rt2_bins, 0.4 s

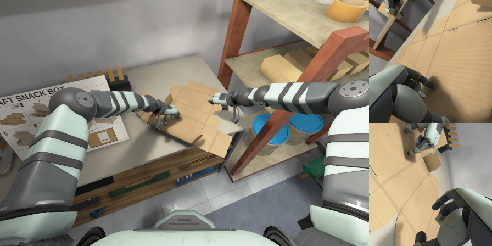R 625 -160 87, 33 -11 -94, 50 87 7, 28, tips 13 11 90, 13 67 91, 5 36 63, -9 34 56. L 598 58 14, 2 -1 -100, -53 85 -2, 41, tips 12 0 104, 13 -70 106, 5 -36 61, -9 -34 54. Base. Head 0 55. Camera 124 0 670, 57 0 -82, 0 -100 0

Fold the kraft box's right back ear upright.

0 129 128 128 128 128 128 166 128 128 128 128 128 128 128 128 128 128 128 128 130 133 140 124 127 107 84 128 133 128 128 123 128 128 128 129 128 128 129 128 128 128 128 128
